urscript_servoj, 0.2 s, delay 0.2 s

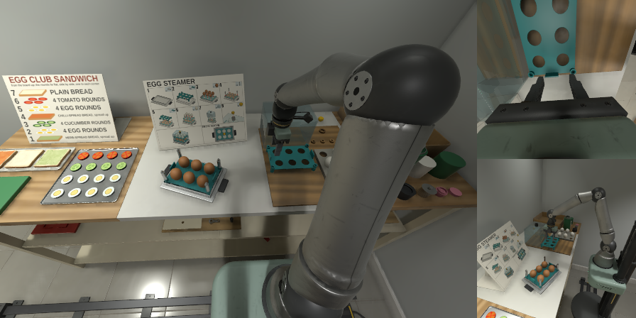R joints 19 20 20 108 -8 54 -86, 510 -22 108, 0 0 -100, -100 -2 0, 51. Torso joints 478. Base. Head -2 49. Camera 10 147 626, 65 -3 -76, -4 -100 0
servoj([0.3347, 0.3480, 0.3473, 1.8802, -0.1439, 0.9357, -1.5095])
rq_move(138)
set_torso([0.478])
set_base([0.000, 0.000, 0.0000])
set_head([-0.0417, 0.8603])

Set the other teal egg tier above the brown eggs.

servoj([0.4365, 0.4161, 0.3049, 1.8318, -0.1584, 0.9136, -1.6437])
set_head([-0.0444, 0.8595])
